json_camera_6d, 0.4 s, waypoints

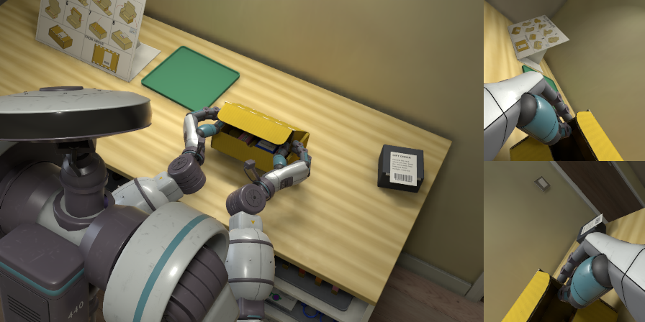R 145 -40 1652, 8 -64 77, 100 9 -3, 4, tips 17 42 153, 29 67 153, 6 67 155. L -62 -133 1716, 72 -39 57, 67 59 -45, 0, tips 19 -46 153, 31 -65 153, 6 -65 154. Base. Camera 2206, 3 -63 -78
{"right": {"position": [0.145, -0.040, 1.652], "rotation": [0.050, -0.766, -0.641, 0.995, 0.091, -0.031], "gripper": 0.004, "thumb": [0.017, 0.042, 0.153], "index": [0.029, 0.067, 0.153], "middle": [0.006, 0.067, 0.155]}, "left": {"position": [-0.062, -0.133, 1.716], "rotation": [0.165, -0.707, -0.687, 0.673, 0.590, -0.446], "gripper": 0.000, "thumb": [0.019, -0.046, 0.153], "index": [0.031, -0.065, 0.153], "middle": [0.006, -0.065, 0.154]}, "base": [0.000, 0.000, 0.000]}

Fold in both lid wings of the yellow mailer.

{"right": {"position": [0.145, -0.008, 1.627], "rotation": [0.025, -0.794, -0.608, 1.000, 0.015, 0.021], "gripper": 0.030, "thumb": [0.021, 0.031, 0.153], "index": [0.029, 0.084, 0.154], "middle": [0.006, 0.084, 0.155]}, "left": {"position": [-0.061, -0.131, 1.722], "rotation": [0.184, -0.723, -0.666, 0.692, 0.577, -0.435], "gripper": 0.000, "thumb": [0.023, -0.065, 0.147], "index": [0.030, -0.056, 0.150], "middle": [0.007, -0.058, 0.150]}, "base": [-0.001, 0.000, 0.000]}
